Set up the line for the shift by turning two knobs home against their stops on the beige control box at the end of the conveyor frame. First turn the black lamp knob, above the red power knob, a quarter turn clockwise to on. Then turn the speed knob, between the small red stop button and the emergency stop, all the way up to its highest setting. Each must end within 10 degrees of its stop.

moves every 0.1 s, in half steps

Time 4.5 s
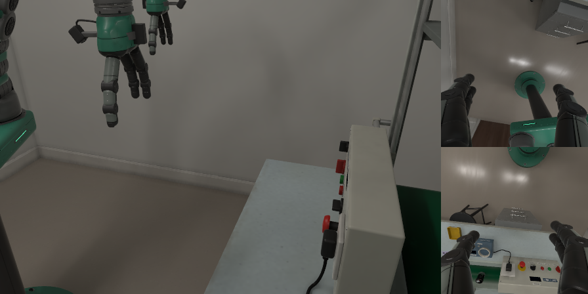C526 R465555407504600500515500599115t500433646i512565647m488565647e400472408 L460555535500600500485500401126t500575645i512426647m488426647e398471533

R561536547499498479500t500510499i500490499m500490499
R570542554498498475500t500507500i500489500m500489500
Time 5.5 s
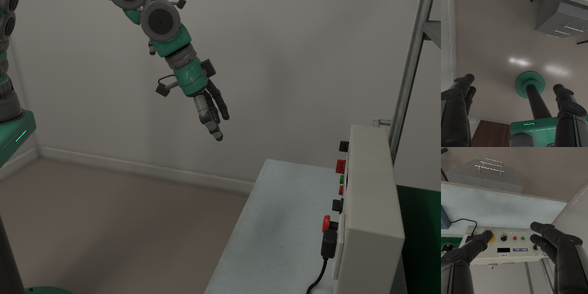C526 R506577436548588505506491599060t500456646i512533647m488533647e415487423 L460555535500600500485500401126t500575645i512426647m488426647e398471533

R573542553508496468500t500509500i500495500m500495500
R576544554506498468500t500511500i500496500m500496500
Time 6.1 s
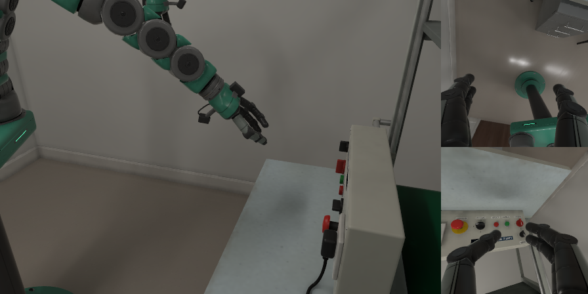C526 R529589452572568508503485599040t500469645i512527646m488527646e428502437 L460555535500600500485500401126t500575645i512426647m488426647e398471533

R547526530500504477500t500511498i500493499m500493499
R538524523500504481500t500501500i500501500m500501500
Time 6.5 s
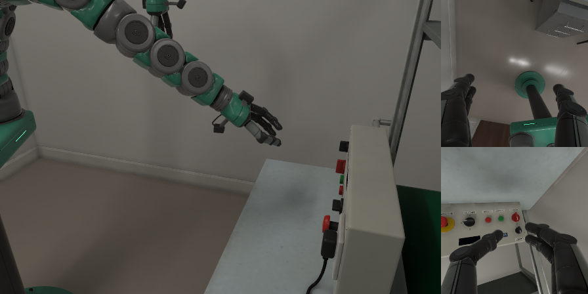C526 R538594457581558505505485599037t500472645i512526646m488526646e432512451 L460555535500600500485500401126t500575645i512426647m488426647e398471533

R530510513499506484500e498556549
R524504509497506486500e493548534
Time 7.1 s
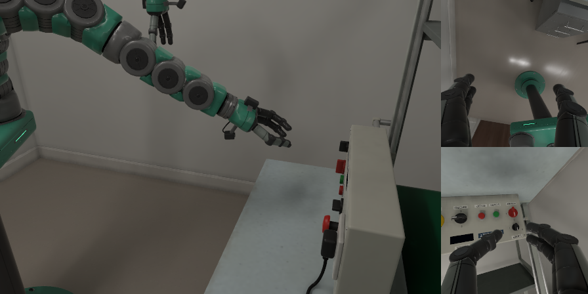C526 R544596461588548500507487599039t500471646i512527646m488527646e431526461 L460555535500600500485500401126t500575645i512426647m488426647e398471533

R515510507499504492500
R515508507497504492500 L500500500
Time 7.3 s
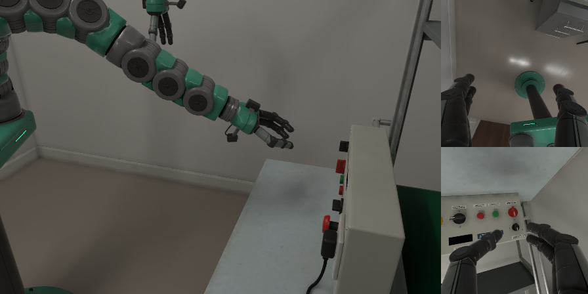C526 R546597461589545498509487599039t500471646i512527646m488527646e433527461 L460555535500600500485500401126t500575645i512426647m488426647e398471533

R525508512495508485500
R538514519490514478500
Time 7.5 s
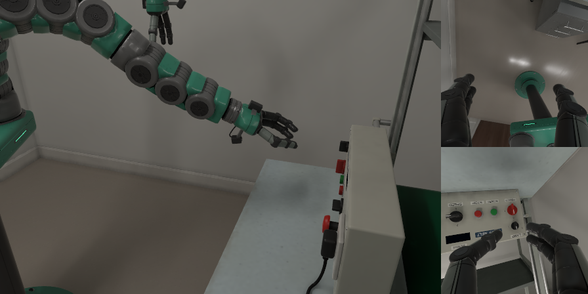C526 R549598463591540494511488599039t500471646i512527646m488527646e436529463 L460555535500600500485500401126t500575645i512426647m488426647e398471533

R543522519486518473500
R541522515485520469500
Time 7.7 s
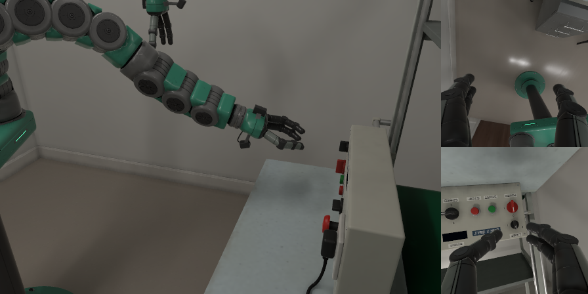C526 R554600464594531486517492598039t500471646i512527646m488527646e440535466 L460555535500600500485500401126t500575645i512426647m488426647e398471533

R538518512485518469500
R535514509483518470500
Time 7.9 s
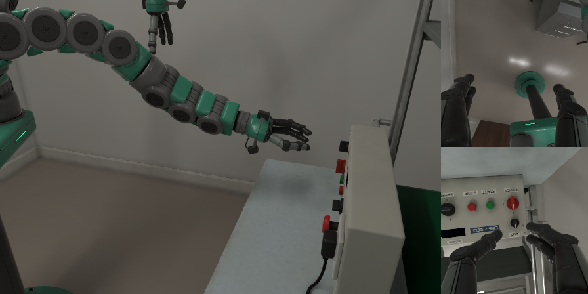C526 R558602465596521479523496597039t500471646i512527646m488527646e444544470 L459555535500600500485500401126t500575645i512426647m488426647e398471533

R530512507484516472500
R522506503487512475500
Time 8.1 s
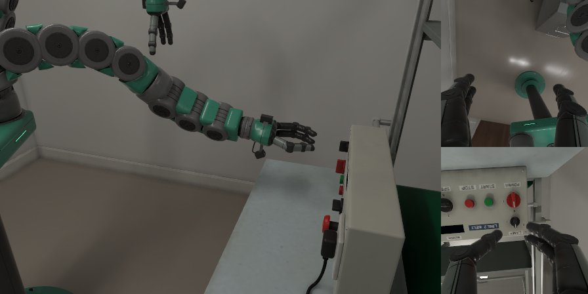C526 R561603465595511472528499596039t500471646i512527646m488527646e447553473 L460555535500600500485500401126t500575645i512426647m488426647e398471533

R515504501491508480500
R513498502492506484500
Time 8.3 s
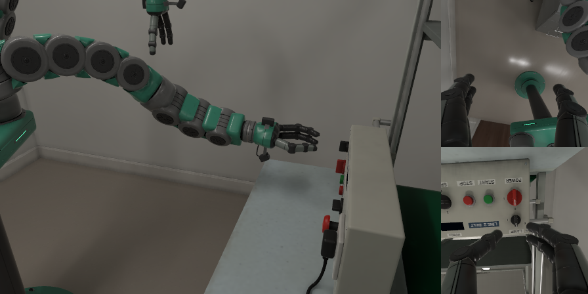C526 R563602465595504469531500595039t500471646i512527646m488527646e449559474 L460555535500600500485500401126t500575645i512426647m488426647e398471533

R506502500
R502500499498500494500
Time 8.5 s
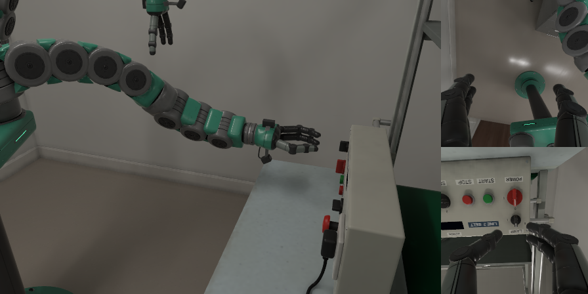C526 R563603465595501469531500595039t500471646i512527646m488527646e449562474 L459555535500600500485500401126t500575645i512426647m488426647e398471533

hold
hold
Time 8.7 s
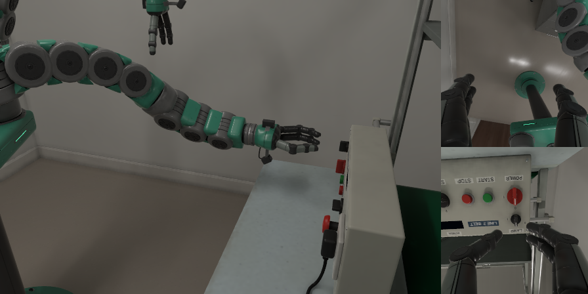C526 R564602465595500469531500595039t500471646i512527646m488527646e449563474 L460555535500600500485500401126t500575645i512426647m488426647e398471533

hold
R504500501t500501500
R518500496t500505500i500496500m500496500
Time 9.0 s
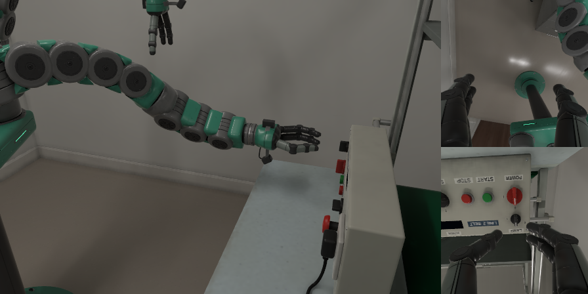C526 R564603465595500469531500595039t500471646i512527646m488527646e450563474 L460555535500600500485500401126t500575645i512426647m488426647e398471533

R535500492
R547500488t500505500i500496500m500496500
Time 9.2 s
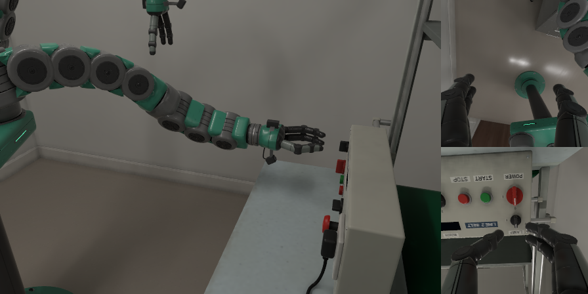C526 R568602464595500468532500595033t500475646i512525646m488525646e452565472 L460555535500600500485500401126t500575645i512426647m488426647e398471533

R549506487t500505500i500496500m500496500
R544502487t500505500i500496500m500496500
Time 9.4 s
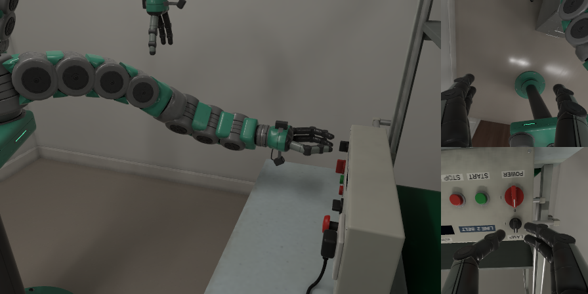C526 R573603462595500468532500595029t500477646i512523646m488523646e455569471 L460555535500600500485500401126t500575645i512426647m488426647e398471533

R533502493t500505500i500496500m500496500
R521502495t500505500i500496500m500496500
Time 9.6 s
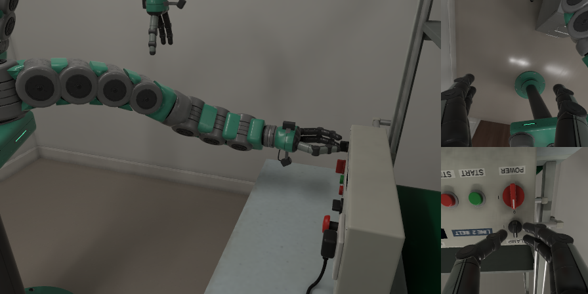C526 R577602461595500468532500595023t500480646i512521646m488521646e457572469 L460555535500600500485500401126t500575645i512426647m488426647e398471533

R514502497t500505500i500496500m500496500
Rt500505500i500496500m500496500
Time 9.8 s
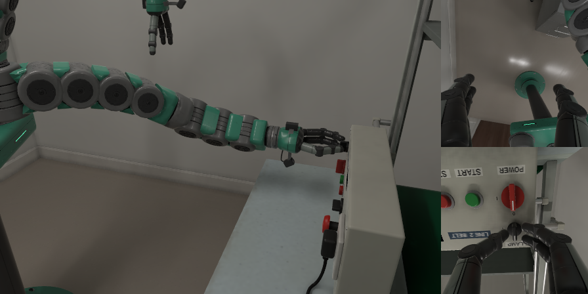C526 R578603461595500468532500595018t500483646i512519646m488519646e458573469 L460555535500600500485500401126t500575645i512426647m488426647e398471533

Rt500505500i500496500m500496500
Rt500505500i500496500m500496500
